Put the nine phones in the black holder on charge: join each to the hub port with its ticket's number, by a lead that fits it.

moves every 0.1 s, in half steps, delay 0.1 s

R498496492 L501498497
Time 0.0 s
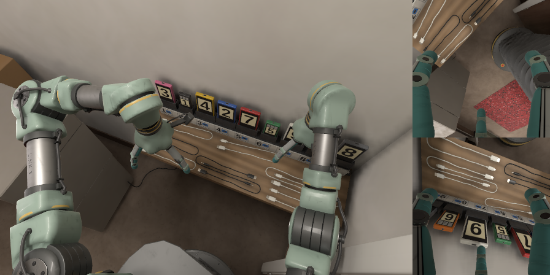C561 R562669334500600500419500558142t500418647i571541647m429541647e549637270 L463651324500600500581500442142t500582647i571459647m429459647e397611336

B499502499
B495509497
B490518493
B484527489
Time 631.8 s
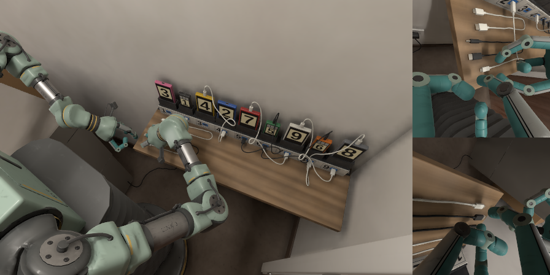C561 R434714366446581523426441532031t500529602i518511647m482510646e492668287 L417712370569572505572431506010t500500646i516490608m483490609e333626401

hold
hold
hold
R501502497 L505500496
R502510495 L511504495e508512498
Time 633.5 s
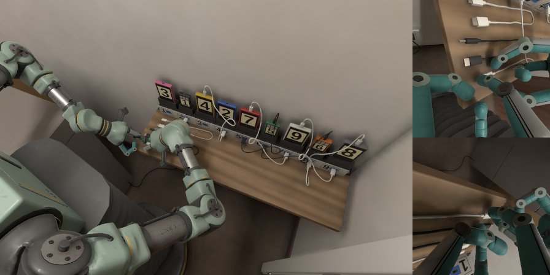C561 R435721366446581524426441533031t500529602i518511647m482510646e490671285 L423721370568573504573432504010t500500647i516490608m483490609e337635399

hold
hold
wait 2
L499500498
hold
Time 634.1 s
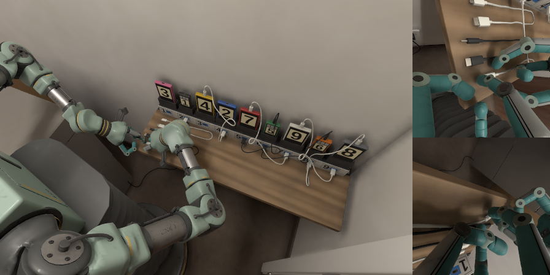C561 R435721366446581524426441533031t500529602i518511647m482510646e490671285 L423721370568573504573432504010t500500647i516490608m483490609e337635399

hold
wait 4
Ri494496501m506497501
Ri488493494m512493494
Ri488493494m512493494
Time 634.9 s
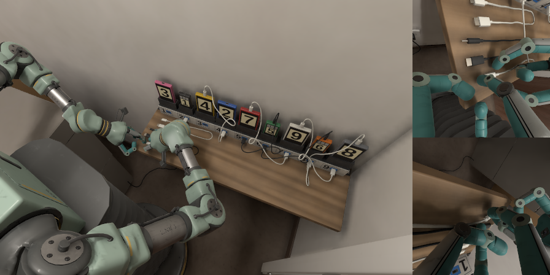C561 R435721366446581524426441533023t500529602i513508647m487508646e490671285 L423721370568573504573432504010t500500647i516490608m483490609e337635399

Ri488493493m512493493
Ri489493492m511494492
Ri488494492m512495492
Ri489497493m511498493
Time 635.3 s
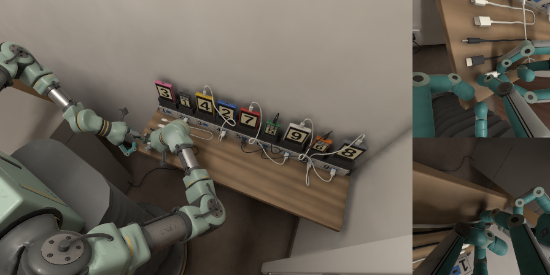C561 R435721366446581524426441533013t500528603i508501642m492501641e490671285 L423721370568574504573432504010t500500647i516490608m483490609e337635399

Rt500499498m511499495
Ri490499495
Rt500499497m510500495
hold
hold
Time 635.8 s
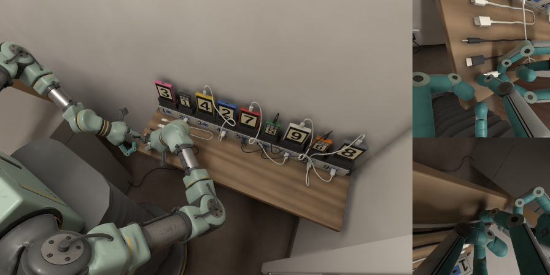C561 R435721366446581524426441533013t500527599i508501642m492501641e490671285 L423721370568573504573432504010t500500647i516490608m483490609e337635399

L496494497
L494490496
R501496497 L486482498
R501494497 L479472497
R501488497 L469458495
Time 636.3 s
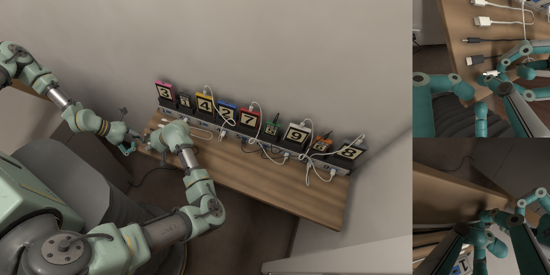C561 R435721366446581524426441533013t500527599i508501642m492501641e490671285 L422720370568573504573432504010t500500647i516490608m483490609e335634399

R499482498 L462448494e447470501
R499476498 L462448496e444472498
R499470498 L470456497e454476498
R501468497 L481470498e475482499
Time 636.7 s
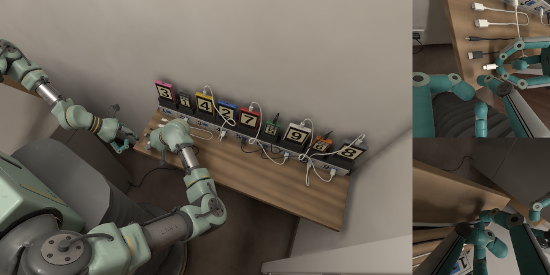C561 R435718366446581524426441533013t500527599i508501642m492501641e492669286 L416713370568574504573432504010t500500647i516490608m483490609e327629399

R501470497 Le491490500
R501476497
R501482497
hold
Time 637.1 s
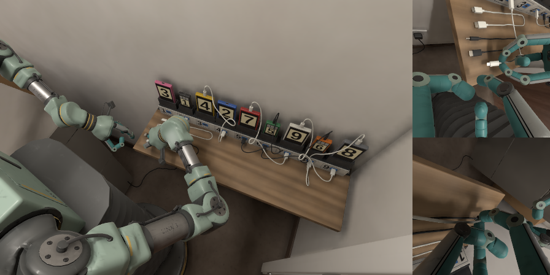C561 R435714366446581524426441533013t500527599i508501642m492501641e493668286 L414710370568573504573432504010t500500647i516490608m483490609e325628399

R498492496
hold
hold
hold
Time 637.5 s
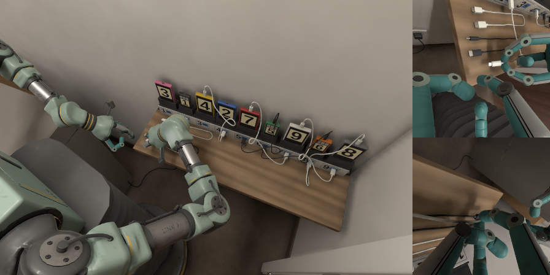C561 R435713366446581524426441533013t500527599i508501642m492501641e493667286 L414710370568573504573432504010t500500647i516490608m483490609e325628399

R502484499
R503468501502500499500
R511448504503496496500
R519434507503490492500
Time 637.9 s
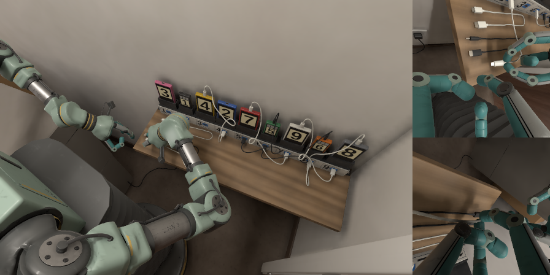C561 R436710366447581524426441532013t500527599i508501642m492501641e495666287 L414710370568573504573432504010t500500647i516490608m483490609e325628399

R533432509506482484500
R544436508507476479500 L501498497502500499500
R554444507509470473500 L507494497505500497500
R558450505508466471500 L517490498510498497500
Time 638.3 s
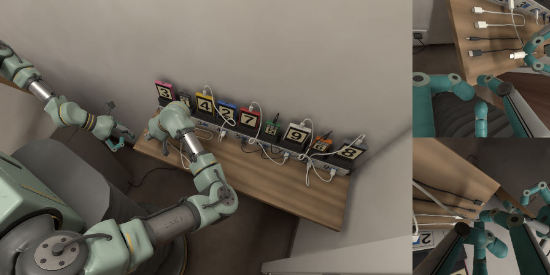C561 R442700368453585521417449521012t500527599i508501642m492501641e500657292 L415710370568573504573432503010t500500647i516490608m483490609e325628399

R561454506509464469500 L534482501521496497500
R561456506509464469500 L551476504530492497500
R561456506511464468500 L565470506538490495500
R561458506511464468500 L573468505542488495500
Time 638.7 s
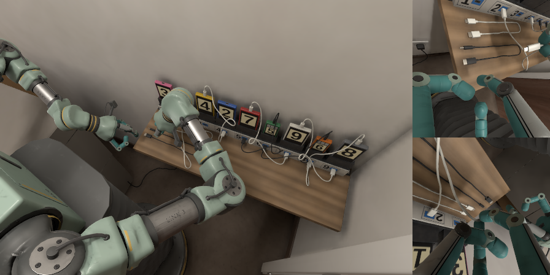C561 R452693369464592517407463501013t500527599i508501642m492501641e504648296 L421707371569571516572431496010t500500647i516490608m483490609e333632399

R560456504511464468500 L579466506546488493500
R560456504509464469500 L579466506548488494500
R560456504509464469500 L579464508548488494500
R560458504509464469500 L579464508548488494500
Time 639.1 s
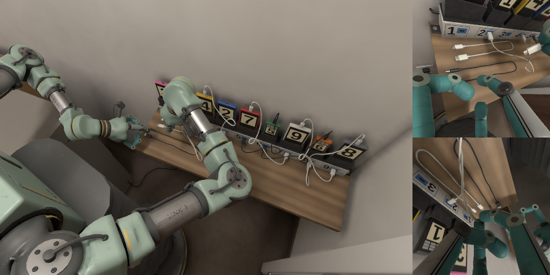C561 R462687370477596517404481479013t500527599i508501642m492501641e506640297 L434702373569561538570431483010t500500647i516490608m483490609e348640398

R560458504511464468500 L579464508548488494500
R560458504510462466500 L579466508548488494500
R560458504510464466500 L579466508548488493500e593540462
R558456505511464468500 L578466509548488493500
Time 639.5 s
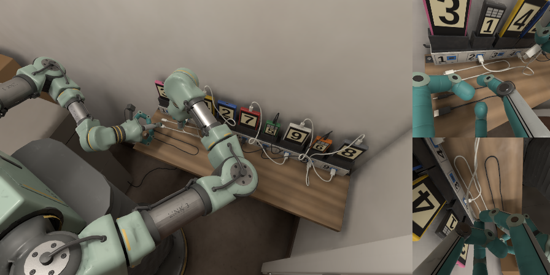C561 R473680371491598519409500459013t500527599i508501642m492501641e509634298 L447696376568547557570435470010t500500647i516490608m483490609e363648392

R558456505511464468500e509482496 L578466509548488493500
R560458504511464468500 L578466509548488494500
R560458504509464469500 L578466509547488495500
R560458504509464469500 L579466511546490493500
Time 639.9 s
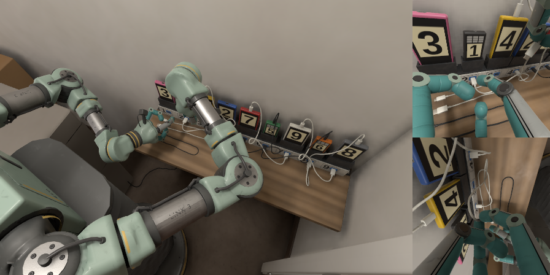C561 R483674372504597525420518442013t500527599i508501642m492501641e511631296 L460691378565528571570443458010t500500647i516490608m483490609e377654385

R560458504511464468500 L574468511544490494500
R558458505511464468500 L567472510541490493500
R558458505510464466500 L554476505533492495500
R558458505510464466500 L538482504525494497500
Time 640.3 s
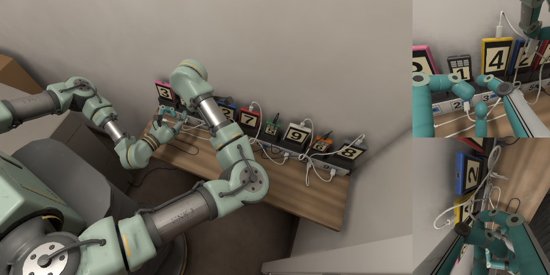C561 R493668374515593532438534429012t500527599i508501642m492501641e513629293 L472686380561508579571451450010t500500647i516490608m483490609e388655378

R558458505511464468500 L521486501
R557462508509464469500 L507492501
R553474514509470473500
R548486521507476477500
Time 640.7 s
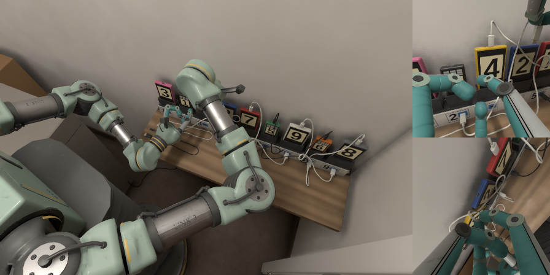C561 R503662375523588541460547421013t500527599i508501642m492501641e515629289 L475685380560503580572454448010t500500647i516490608m483490609e391656376

R535500527506484484500
R524506526
R510506517503494496500
hold
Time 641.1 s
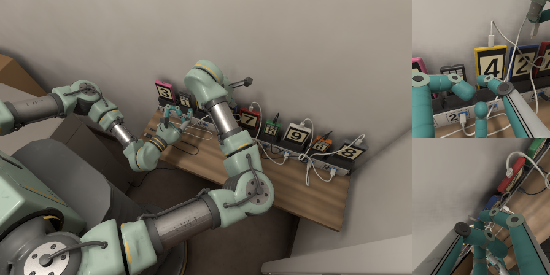C561 R509663380526586545469551420013t500527599i508501642m492501641e515631289 L475685381560503580572454448010t500500647i516490608m483490609e391656376

R499498503
hold
hold
hold
hold
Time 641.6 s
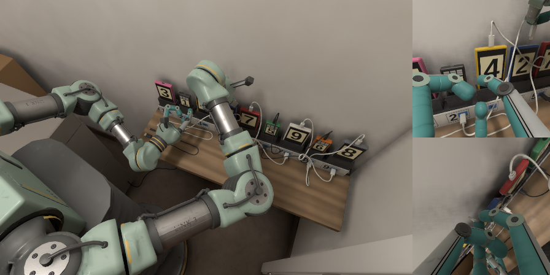C561 R509663380525585546470552420013t500527599i508501642m492501641e515631289 L475685380560503580572454448010t500500647i516490608m483490609e391656376

hold
R494496501 L496496500
R492496502 L494496501
hold
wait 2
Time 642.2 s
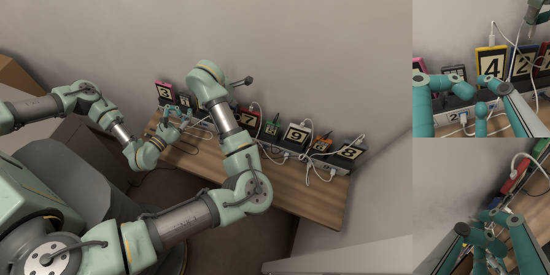C561 R509663381525585546470552420013t500527599i508501642m492501641e514631289 L474685381560503580572454448010t500500647i516490608m483490609e390656376

hold
L507488497
L519476493501502502500
L540454487503502501500
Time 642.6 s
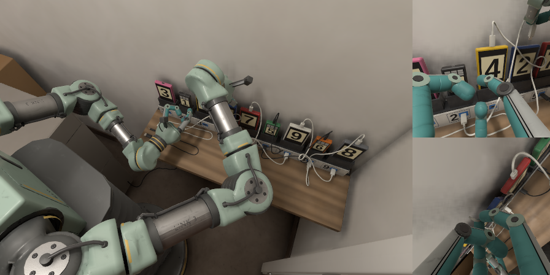C561 R508663381525585546470552420013t500527599i508501642m492501641e514631289 L475684381560503580572454448010t500500647i516490608m483490609e391655376

R497494499 L558434481504502503500
R497482499 L575416475504502503500
R498466501498500501500e498488514 L584406471504504505500e574436482
R499442503 L585408470506504504500e575432477
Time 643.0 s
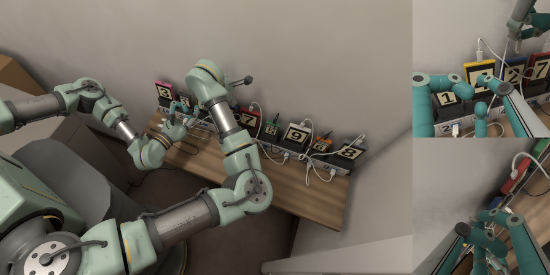C561 R509662381525585546470552420013t500527599i508501642m492501641e515630290 L485674378561503579572456446010t500500647i516490608m483490609e400648374

R499424507496500502500 L583418473507506505500e572430474
R500426509 L571446481508506507500e559438476
R500446509496502500500 L559480489511508510500e548454475
R499486507 L545522496515510513500
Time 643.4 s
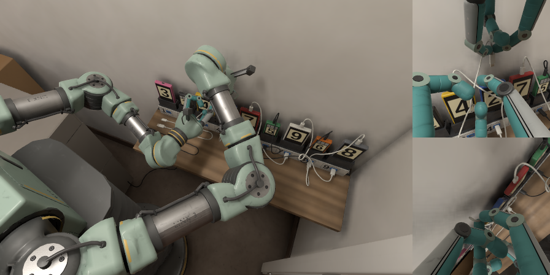C561 R509651382525586544469550419012t500527599i508501642m492501641e515623293 L498662374563501578572461442010t500500647i516490608m483490609e410639370

R499516507 L535550503516512515500
R500540504498500501500 L529570508517512516500
R499550503498500501500 L525574510519512515500
R499552503 L523570511516512515500e509526473
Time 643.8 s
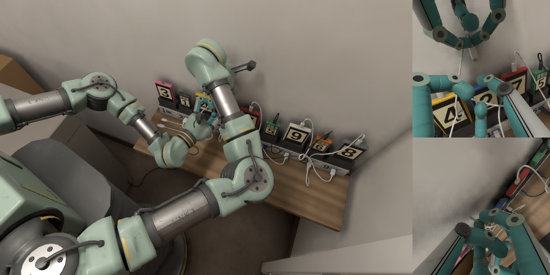C561 R510654383525587543469549419013t500527599i508501642m492501641e514625294 L505670375567500574571472435010t500500647i516490608m483490609e414638366

R497550504 L520558510514510511500e499536476
R497542504 L514542511509508509500e497532484
R496534502 L509524514e497522488
R498522501 L504510513
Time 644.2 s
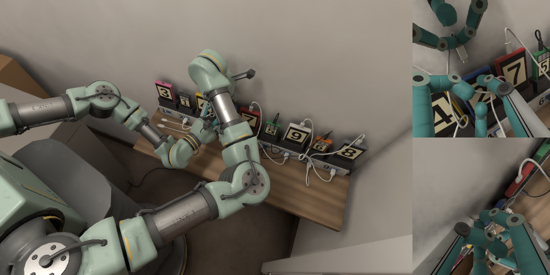C561 R510662384525587542469548418013t500527599i508501642m492501641e513630293 L509680376571499570569482430010t500500647i516490608m483490609e414644363

R497512499 L502502514
L503500510
L501498506
R497498499 L499498507
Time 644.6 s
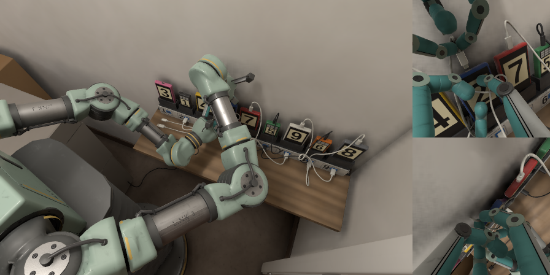C561 R510665384525587542469549418013t500527599i508501642m492501641e512632293 L510681378572499569568483429010t500499646i516490608m483490609e413644362

Lt500501501
R498498501498500501500
hold
hold
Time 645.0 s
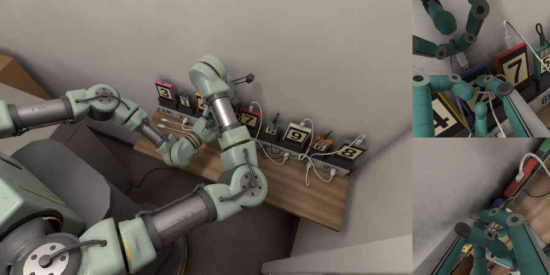C561 R510665383525587542469548418013t500527599i508501642m492501641e512631293 L510681378572499569568483429010t500499646i516490608m483490609e414644362

hold
Lt500502502
hold
hold
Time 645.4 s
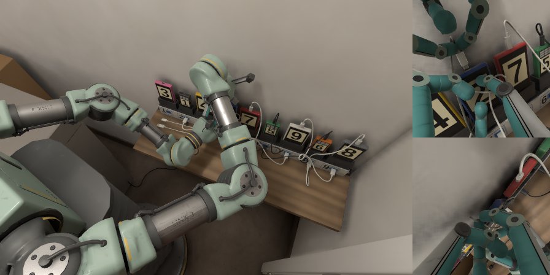C561 R510665384524588542469548418013t500527599i508501642m492501641e512631293 L510681378572499569568483429010t500499647i516490608m483490609e413644362

R496498502
R496500502 Lt500503501
R496502502
R498504501
R498502501
Lt500502502
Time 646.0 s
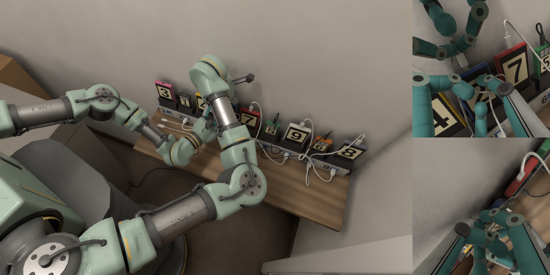C561 R510666384524588542468548418013t500527599i508501642m492501641e512632294 L510681378572499569568483429010t500500646i516490608m483490609e413644362

hold
hold
hold
hold
hold
